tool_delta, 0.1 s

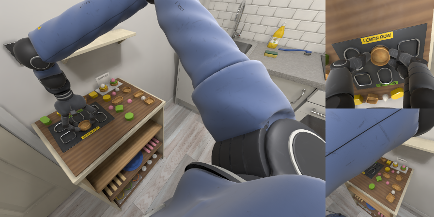R -394 518 406, -1 100 1, -84 -1 -55, 47, tips 0 -36 176, 15 33 178, -15 35 178. Base. Camera 564, 0 71 70, 100 0 0

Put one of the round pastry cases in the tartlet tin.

R500500503500500500485t500511497i500493498m500492498 B500500500
